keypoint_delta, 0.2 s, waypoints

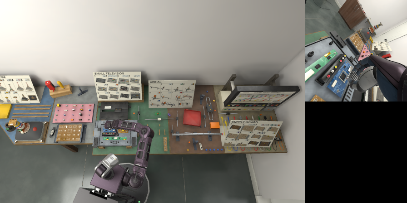R -341 1569 514, 1 97 25, -100 0 3, 19, tips 13 25 104, 20 56 105, 5 56 105, -9 36 47, -18 35 43. Base. Camera 2472, 1 90 43, 100 -1 0

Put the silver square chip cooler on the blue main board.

R486531502481499504513499501t502517494i499491497m500490496r501499500l500500500 B500500500
